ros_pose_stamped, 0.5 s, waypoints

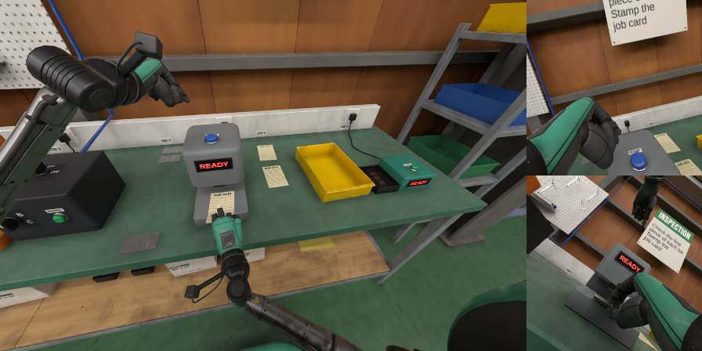R 467 53 53, 84 12 -54, 53 8 84, 0, tips 15 41 124, 23 53 125, 6 53 125, -10 41 58, -21 40 53. L 587 89 381, 50 -45 -74, -86 -13 -49, 0, tips 21 -44 80, 17 -47 124, 6 -44 74, -10 -40 67, -22 -39 60. Camera 107 -15 532, 74 -14 -65, -18 -98 1
right_pose: {position: {x: 0.4674, y: 0.0534, z: 0.0527}, orientation: {x: 0.573, y: 0.663, z: 0.363, w: 0.317}}
right_gripper: {position: 0.0000}
right_thumb: {thumb_x: 0.0152, thumb_y: 0.0405, thumb_z: 0.1238}
right_index: {index_x: 0.0232, index_y: 0.0535, index_z: 0.1250}
right_middle: {middle_x: 0.0064, middle_y: 0.0534, middle_z: 0.1245}
right_ring: {ring_x: -0.0098, ring_y: 0.0405, ring_z: 0.0578}
right_little: {little_x: -0.0213, little_y: 0.0404, little_z: 0.0526}
left_pose: {position: {x: 0.5873, y: 0.0895, z: 0.3812}, orientation: {x: -0.661, y: 0.660, z: -0.358, w: 0.017}}
left_gripper: {position: 0.0000}
left_thumb: {thumb_x: 0.0210, thumb_y: -0.0441, thumb_z: 0.0802}
left_index: {index_x: 0.0173, index_y: -0.0471, index_z: 0.1243}
left_middle: {middle_x: 0.0057, middle_y: -0.0438, middle_z: 0.0739}
left_ring: {ring_x: -0.0097, ring_y: -0.0404, ring_z: 0.0665}
left_little: {little_x: -0.0223, little_y: -0.0387, little_z: 0.0597}

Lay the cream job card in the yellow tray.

right_pose: {position: {x: 0.4347, y: -0.0061, z: 0.0862}, orientation: {x: 0.538, y: 0.607, z: 0.437, w: 0.389}}
right_thumb: {thumb_x: 0.0161, thumb_y: 0.0467, thumb_z: 0.1217}
right_index: {index_x: 0.0224, index_y: 0.0494, index_z: 0.1235}
right_middle: {middle_x: 0.0062, middle_y: 0.0503, middle_z: 0.1231}
right_ring: {ring_x: -0.0100, ring_y: 0.0417, ring_z: 0.0564}
right_little: {little_x: -0.0212, little_y: 0.0412, little_z: 0.0517}
left_pose: {position: {x: 0.5871, y: 0.0890, z: 0.3813}, orientation: {x: -0.661, y: 0.660, z: -0.358, w: 0.017}}
left_thumb: {thumb_x: 0.0209, thumb_y: -0.0441, thumb_z: 0.0802}
left_index: {index_x: 0.0170, index_y: -0.0478, index_z: 0.1248}
left_middle: {middle_x: 0.0057, middle_y: -0.0438, middle_z: 0.0738}
left_ring: {ring_x: -0.0099, ring_y: -0.0396, ring_z: 0.0668}
left_little: {little_x: -0.0223, little_y: -0.0384, little_z: 0.0603}
